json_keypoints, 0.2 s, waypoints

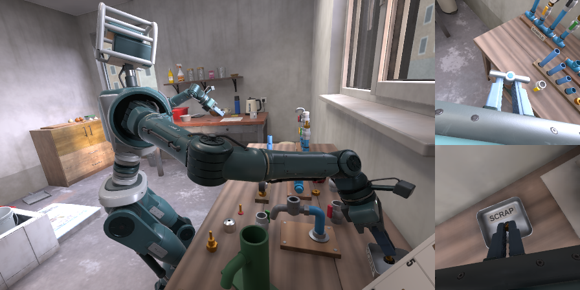R 522 -638 847, 28 -40 -87, -81 -59 1, 6. L 476 265 1063, 71 3 -71, 4 -100 0, 16. Base. Camera 76 -868 1222, 29 91 -28, 94 -33 -9
{"right": {"points": [488.1, -590.2, 951.5, 532.8, -630.7, 846.9, 511.5, -646.2, 847.1]}, "left": {"points": [391.0, 261.4, 1147.8, 476.8, 247.4, 1063.1, 475.2, 283.4, 1063.3]}, "base": [0.0, 0.0, 0.000]}

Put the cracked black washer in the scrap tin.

{"right": {"points": [488.4, -590.1, 934.6, 530.7, -632.2, 829.9, 513.5, -644.6, 830.1]}, "left": {"points": [391.0, 261.4, 1147.8, 476.5, 255.4, 1063.2, 475.6, 275.4, 1063.2]}, "base": [0.0, -0.1, 0.000]}
